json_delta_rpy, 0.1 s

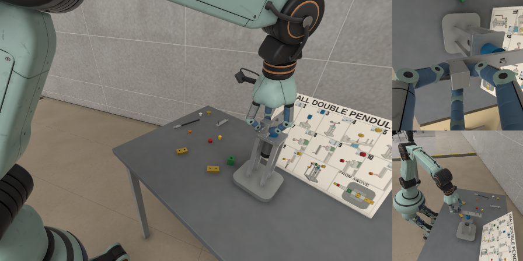R 501 -239 284, 24 1 -97, 83 -52 20, 20, tips 0 -20 146, 16 10 146, -13 7 145. Base. Camera 82 -379 529, 61 57 -56, 70 -71 4

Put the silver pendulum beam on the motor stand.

{"arm": {"position": {"x": -0.5, "y": 0.7, "z": -1.9}, "grip": 0.04}}
